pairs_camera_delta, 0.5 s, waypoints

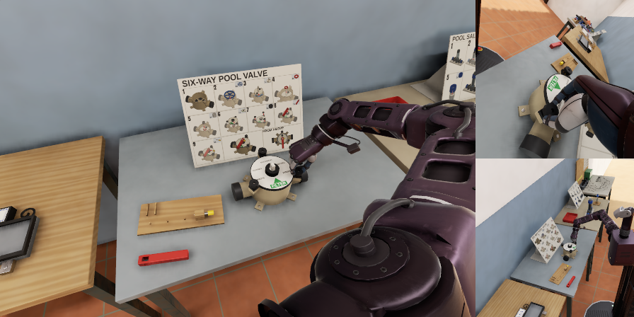R 180 37 688, 0 66 75, -95 23 -21, 9, tips 13 23 104, 13 54 105, 6 36 54, -8 33 50, -18 34 44. Base. Camera 1462, 0 -66 -75

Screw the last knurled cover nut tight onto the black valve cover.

position x=+1 y=+0 z=+0 rotation rx=-0.1 ry=+16.4 rz=+18.4 grip=-9 thumb thumb_x=+5 thumb_y=+35 thumb_z=-17 index index_x=+7 index_y=-34 index_z=-19 middle middle_x=+0 middle_y=+1 middle_z=-2 ring ring_x=-1 ring_y=+2 ring_z=-3 little little_x=+0 little_y=+1 little_z=-2 | base forward=+0 left=+0 turn_left=+0.0
